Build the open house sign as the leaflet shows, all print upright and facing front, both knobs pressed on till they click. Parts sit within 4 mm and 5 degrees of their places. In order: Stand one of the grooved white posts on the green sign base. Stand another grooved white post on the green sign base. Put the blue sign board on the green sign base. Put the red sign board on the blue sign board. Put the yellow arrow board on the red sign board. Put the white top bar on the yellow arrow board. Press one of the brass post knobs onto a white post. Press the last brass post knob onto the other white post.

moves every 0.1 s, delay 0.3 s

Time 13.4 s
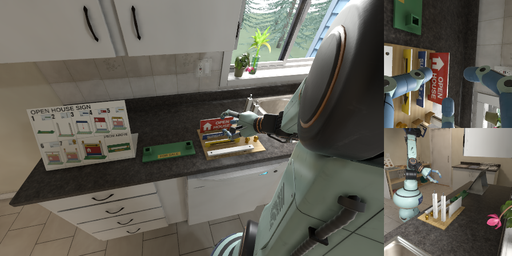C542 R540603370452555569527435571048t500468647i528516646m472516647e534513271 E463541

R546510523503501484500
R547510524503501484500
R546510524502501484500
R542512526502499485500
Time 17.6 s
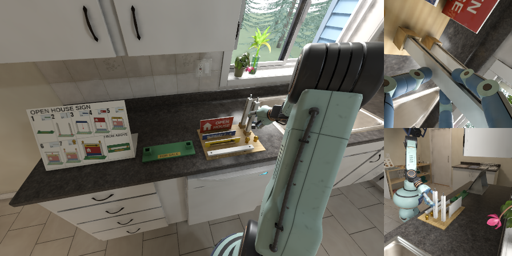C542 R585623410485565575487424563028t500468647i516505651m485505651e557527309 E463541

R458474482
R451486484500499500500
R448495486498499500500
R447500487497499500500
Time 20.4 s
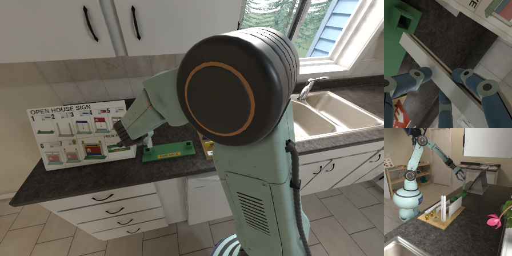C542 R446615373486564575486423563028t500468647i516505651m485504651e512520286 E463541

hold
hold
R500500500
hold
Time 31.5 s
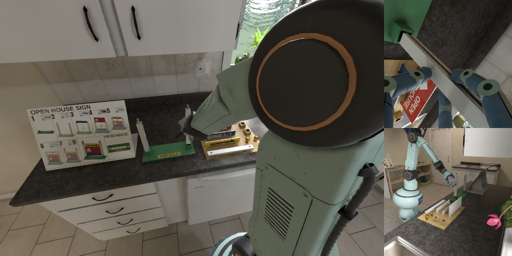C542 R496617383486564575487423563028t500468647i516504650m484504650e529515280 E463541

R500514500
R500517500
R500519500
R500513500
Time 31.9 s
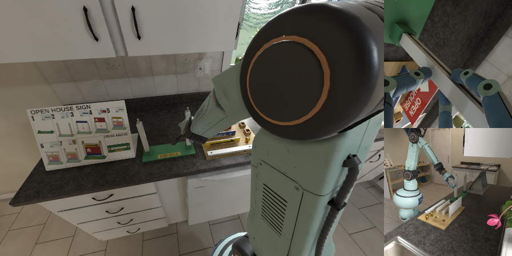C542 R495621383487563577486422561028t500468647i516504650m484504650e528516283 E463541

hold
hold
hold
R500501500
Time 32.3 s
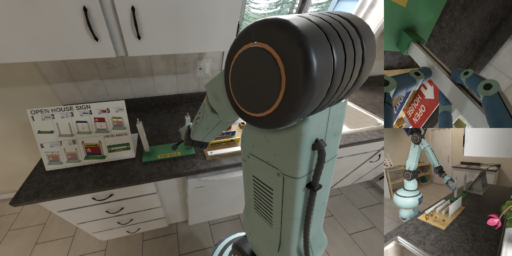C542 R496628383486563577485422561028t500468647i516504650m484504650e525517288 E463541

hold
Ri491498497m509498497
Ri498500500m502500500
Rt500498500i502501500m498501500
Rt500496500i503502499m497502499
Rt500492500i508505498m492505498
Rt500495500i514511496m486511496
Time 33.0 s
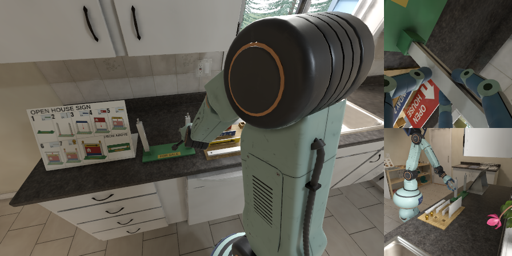C542 R496628383486563577486422561029t500468647i517505651m483505651e525518288 E463541

Rt500501500i509509497m491509497
Rt500506500i504505498m497506498
Rt500509500i499501500
Rt500507500i498500500m502500500
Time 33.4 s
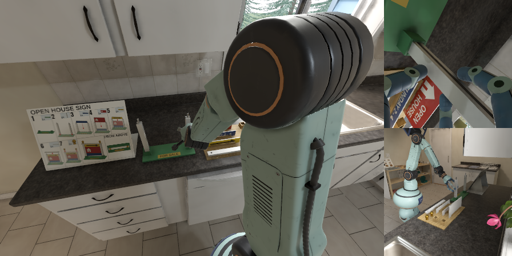C542 R496628383486563577486422561047t500461647i525512648m474511648e525518288 E463541

R500497497
R502490488
R507484481i499500500m501500500
R514480480498500500500
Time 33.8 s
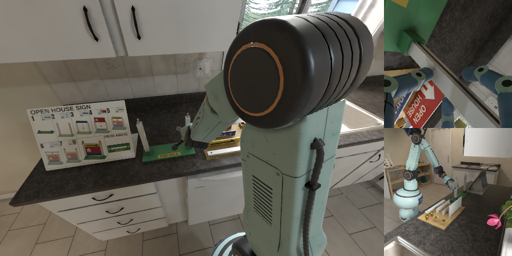C542 R496628383486563577486422561044t500470647i526515647m474515647e525518288 E463541

R523484488495500499500
R535493504492501498500
R542502519488502497500
R546505526486502496500
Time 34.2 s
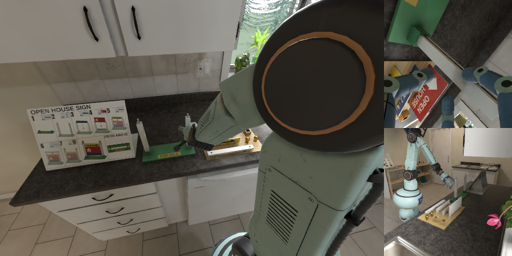C542 R500621375486564575485423563043t500471647i525515647m474515647e530514278 E463541

R544507527485502496500
R539509528484501497500
R534511529483500497500
R528512529483500497500
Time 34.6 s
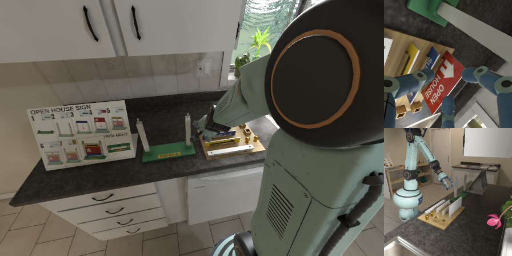C542 R518621383491577563484437576043t500471647i525515647m475515647e532514278 E463541

R522512528483500498500
R519512527483500498500
R518514526483499497500
R515516523483500497500
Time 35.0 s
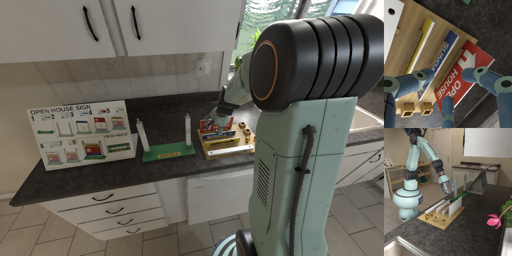C542 R531627394494591541482459589043t500471647i525515647m475515647e533519294 E463541

R512519519483500497500
R507523513484500497500
R504523508488500497500
R501513503494500499500
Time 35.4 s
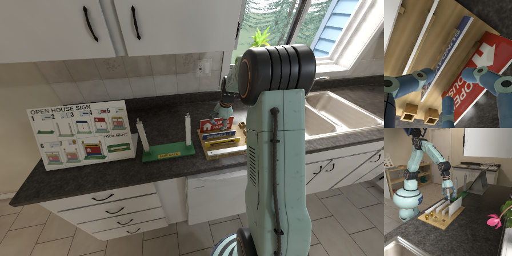C542 R539633404497599515480485597043t500471647i525515647m475515647e536529315 E463541

hold
hold
hold
R500508500t500505500i495497500m504497500
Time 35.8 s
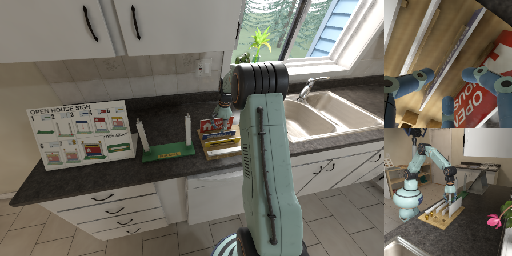C542 R541641407500600500480500598043t500471647i525515647m475515647e537540328 E463541

R500515500
R500518500t500506500i495497500m504497500
R500518500t500505500i495497500m505497500
R500517500t500505500i495497500m505498500
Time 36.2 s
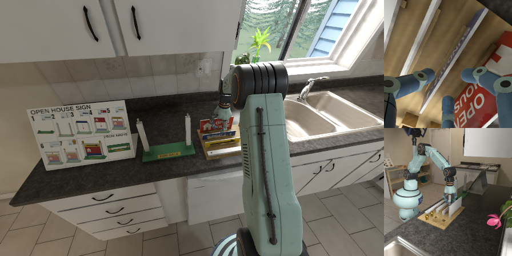C542 R541643407500600500480500598038t500473647i523514647m476514647e537541328 E463541

R500514500t500505500i495497500m505498500
R500508500t500505500i495497500m505497500
R500503499t500505500i495497500m505497500
Rt500505500i495497500m505497500
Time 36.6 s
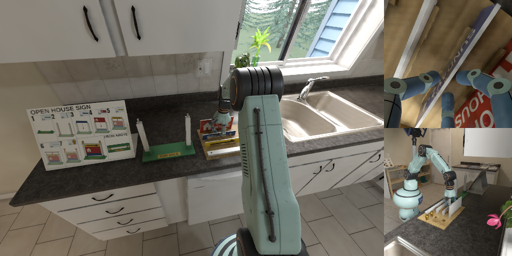C542 R541650407499600500480500598025t500480647i517510647m482511647e537543331 E463541

Rt500505500i495497500m505497500
Rt500505500i495497500m505497500
Rt500506500i495497500m505497500
Rt500500499i499499499m505497499
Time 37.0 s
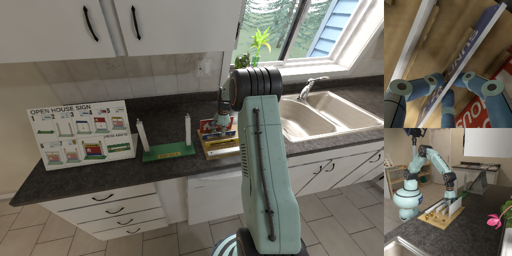C542 R541652406499600500480500598013t500486647i512507647m487508647e537544331 E463541

Rm506496499
Rt500509496i491494495m508494495
Rt500523488i475485482m522486482
Rt500533479i465479468m533480467
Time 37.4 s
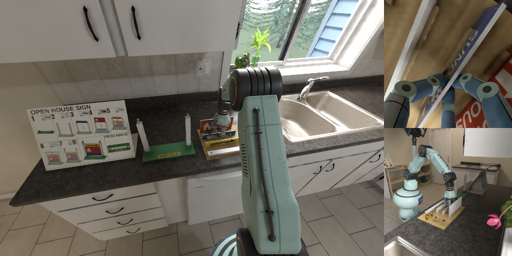C542 R541652406499600500480500598007t500487648i509506648m491506648e537544331 E463541

Rt500535475i464477462m536478461
R500498501m535478462
R500489501t500533475
R500478500
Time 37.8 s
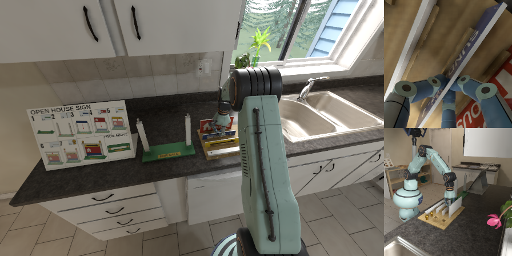C542 R541652406499600500480500598000t500490647i505505645m495505646e537544331 E463541

R498468498
R496461496
R493453495
R491450493
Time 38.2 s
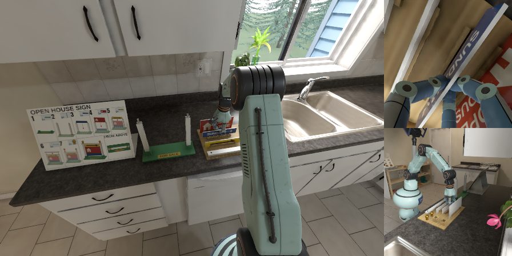C542 R541645406499600501480499598000t500491646i504505645m495505646e537542330 E463541

R491448493
R491449493
R491449493
R490449492
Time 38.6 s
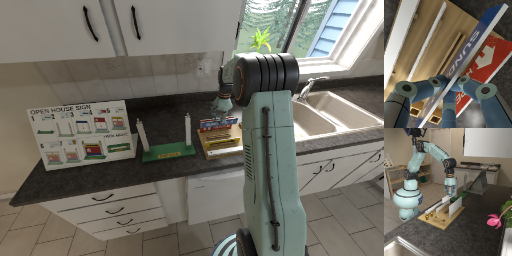C542 R537624404500600501480499598000t500491646i504505645m495505646e535535322 E463541

R488450491
R483453491
R471463489
R460475486
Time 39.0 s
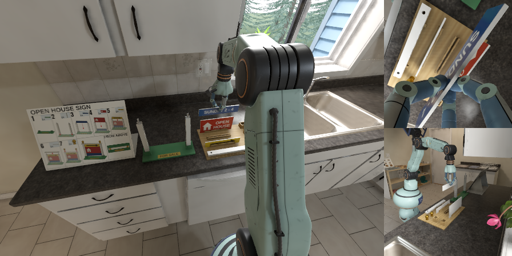C542 R533602401500600501480499598000t500491646i504505645m495505646e534529314 E463541

R453488486
R450496486
R449501486
R449501485
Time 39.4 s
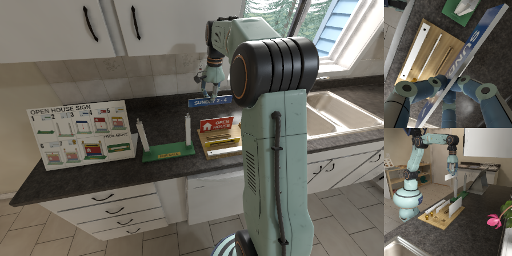C542 R519587395500600501480499598000t500491646i504505645m495505646e530526309 E463541

R449501485
R449501486
R449501486
R450502486
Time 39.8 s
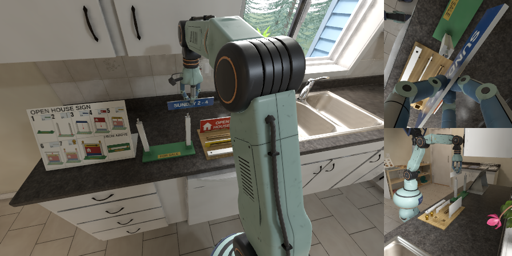C542 R496587389500600501480499598000t500491646i504505645m495505646e524525306 E463541

R457505488
R468507491
R483505495
hold
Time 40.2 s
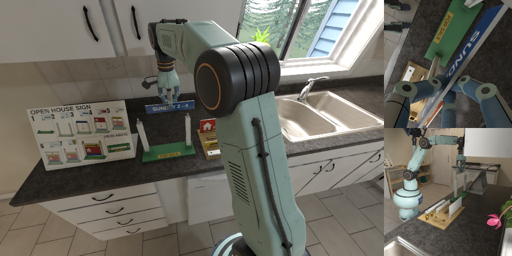C542 R474588383500600501480499598000t500491646i504505645m495505646e516527305 E463541

R500500500
hold
R500502500499500500500
R501509500
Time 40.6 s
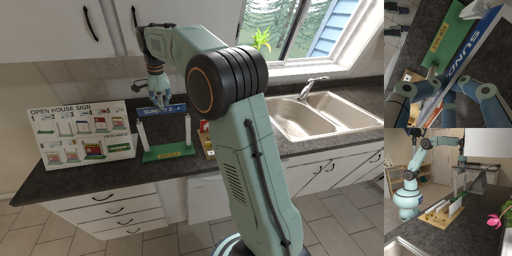C542 R468590381500600501480499598000t500491646i504505645m495505646e513528306 E463541

R501517500498499501500
R501519500
R500519500
R500517500
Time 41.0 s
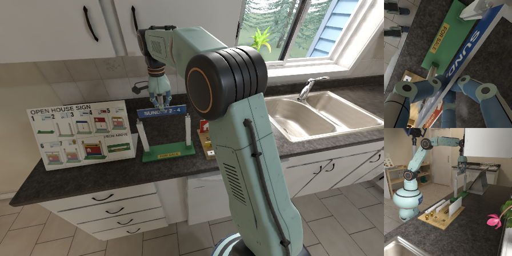C542 R468592381500600499480501598000t500491646i504505645m495505646e513529306 E463541

R500513500
R501508500
hold
hold
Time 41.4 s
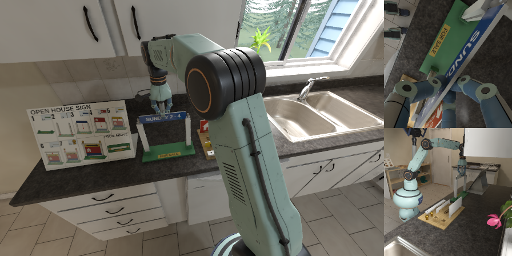C542 R468600381499600498479502598000t500491646i504505645m495505646e512529307 E463541

hold
R500513500
R500528500
R500541500
R500548500
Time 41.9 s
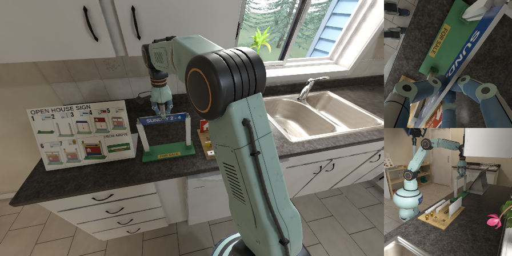C542 R468602381499600498479502598000t500491646i504505645m495505646e512529307 E463541

R500551500
R500550500
R500547500
R500539500501500500500
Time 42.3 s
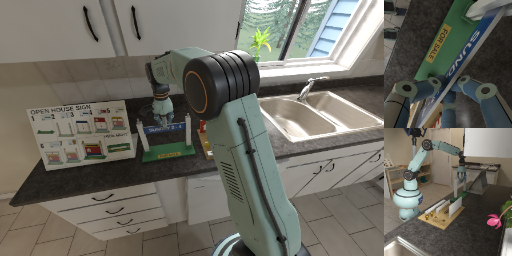C542 R468618381499600498479502598000t500491646i504505645m495505646e511531309 E463541

R500529499
R500519500
R500509500
R500502500
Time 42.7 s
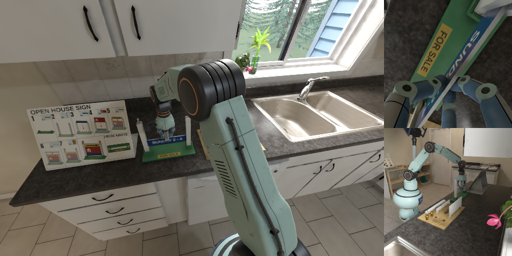C542 R468639381499600498479502598000t500491646i504505645m495505646e508536314 E463541

Ri465477462
hold
Rt500526483i472481474m528482474
Rt500509495i489493493m511493493
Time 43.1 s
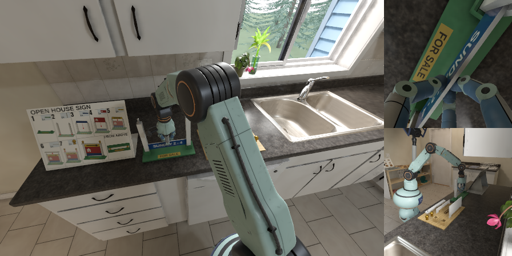C542 R468644381499600499479501598000t500491646i504505645m495505646e507538316 E463541

Rt500499500i501500500m499500500
R500500500t500497500i503501500m498501500
Rt500496500i504502500m496502500
Rt500485499i514507500m487507500
R500498500t500484499i514506500m486507500
R500488500t500491500i512505501m489505501
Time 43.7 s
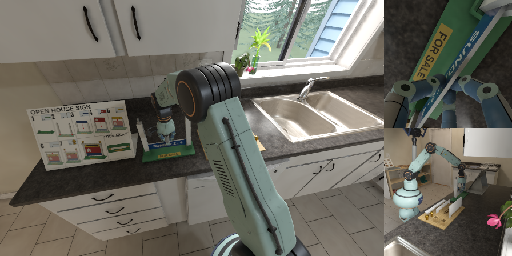C542 R468644380499600499479501598005t500488647i506506646m493506647e507538316 E463541

R501478498501500500500m494502500
R507479488506500502500m498500500
R513483478512500505500t500501500i501500500
R517489473515500507500
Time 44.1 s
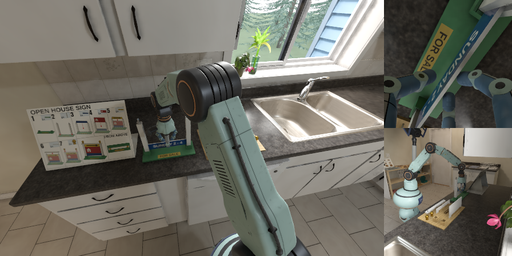C542 R468641380499600499479501598033t500473646i519512646m480513646e507537315 E463541

R519493473515500508500
R522494477514500508500
R527494483515500508500
R532493490516501506500
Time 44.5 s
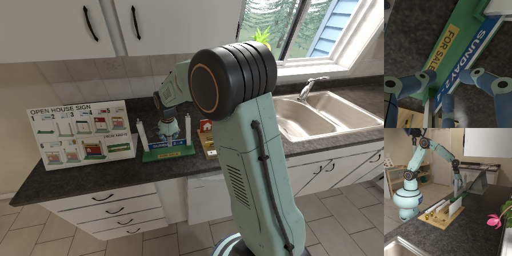C542 R473634373492599515480484597034t500474647i522513647m479513647e515525301 E463541

R536492497516503505500
R539491504516504503500
R542491508516505502500
R541491511515506501500
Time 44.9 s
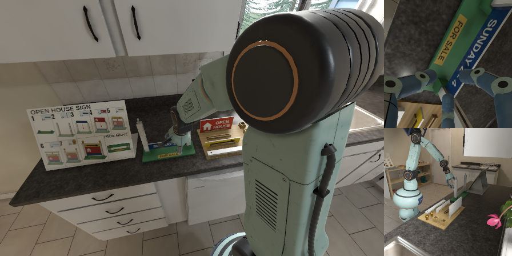C542 R484631366481591537483460590034t500475647i522513647m479513647e526516284 E463541

R543491514515507500500
R543490521510507497500
R541491530504506494500
R535492538497505493500
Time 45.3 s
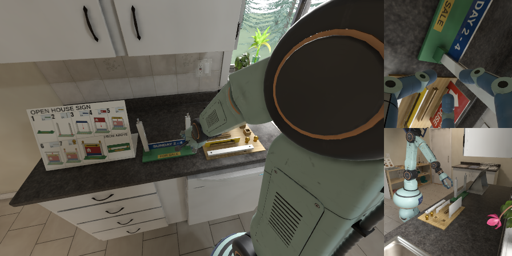C542 R501626369481579559492439579034t500475647i522513647m479513647e532513275 E463541

R529493543490503493500
R525493544485501493500
R523494543484499494500
R520495542484498495500
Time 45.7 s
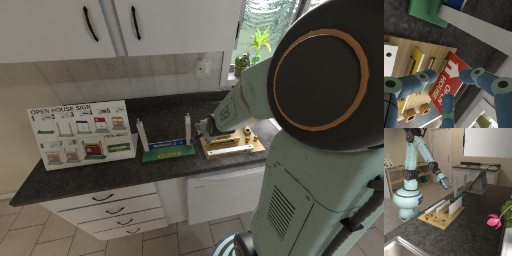C542 R518622381491575565494434575034t500475647i522513647m479513647e532514278 E463541

R518495542483498496500
R518495542483497497500
R518495542484496498500
R515500536484496499500
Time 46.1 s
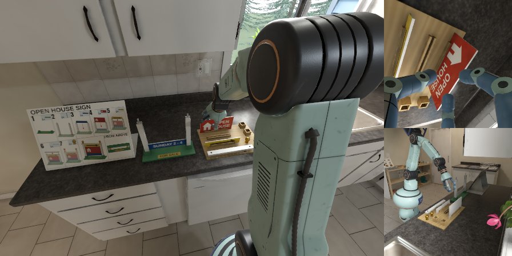C542 R528620399498589546488454588034t500475647i522513647m479513647e532519296 E463541

R512506530483497500500
R508514520484498499500
R504520511486499498500
R500514504491500499500
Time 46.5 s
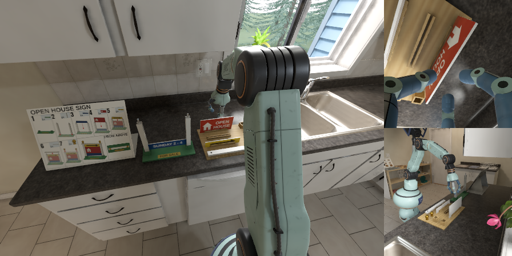C542 R535619416499598521482479596034t500475647i522513647m479513647e535532319 E463541

R500505501
hold
hold
R499508500t500505500i496498500m504498500
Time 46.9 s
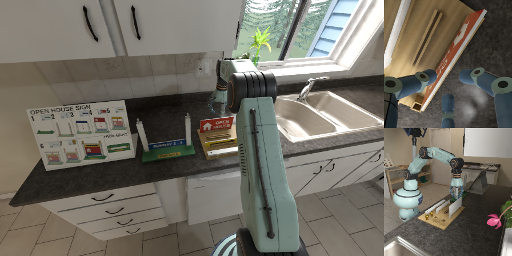C542 R538625421500600500480500598034t500475647i522513647m479513647e536548335 E463541

R499516500
R500519501t500505500i496497500m504497500
R500518500t500505500i496497500m504497500
R500516500t500505500i496497500m504497500
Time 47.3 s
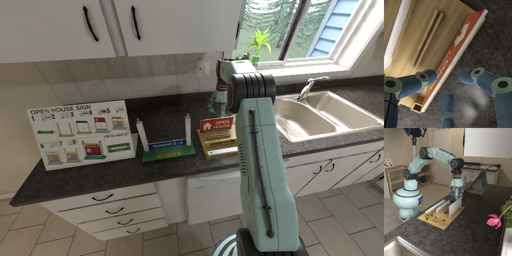C542 R538627421500600500480500598033t500476647i521512647m479512647e536549335 E463541

R500514500t500505500i496498500m504498500
R500508500t500505500i495498500m505498500
Rt500505500i495498500m505498500
Rt500505500i495497500m505497500
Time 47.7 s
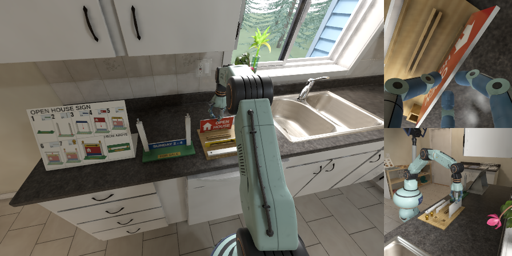C542 R538635421500600500480500598020t500483647i516509647m484509647e536551337 E463541

R500500500t500505500i495497500m505497500
Rt500500499i499499500m505497500
Rt500499499m505496499
Rt500502499i498498499
